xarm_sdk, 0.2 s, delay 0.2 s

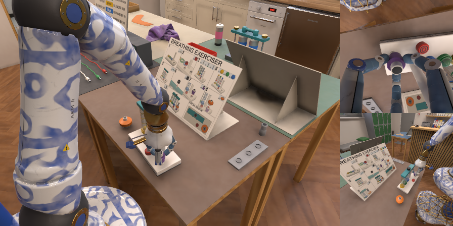R 383 147 63, 7 12 -99, 64 76 14, 30, tips 0 -24 146, 20 11 146, -19 11 145. Base. Camera 96 -310 658, 47 64 -61, 79 -61 -3
arm.set_servo_cartesian([383.3, 146.5, 62.9, 172.1, -1.0, 140.1])
arm.set_gripper_position(178)
arm.move_thumb(0.0, -23.9, 146.3)
arm.move_index(19.6, 11.2, 146.2)
arm.move_middle(-19.0, 11.4, 145.4)
base.move(0.0, 0.0, 0.0)

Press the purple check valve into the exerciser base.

arm.set_servo_cartesian([382.9, 146.4, 41.8, 172.0, -1.0, 140.2])
arm.set_gripper_position(87)
arm.move_thumb(0.0, -8.5, 139.9)
arm.move_index(0.3, -1.3, 135.2)
arm.move_middle(-1.6, 1.3, 135.8)
base.move(-0.3, 0.0, 0.0)
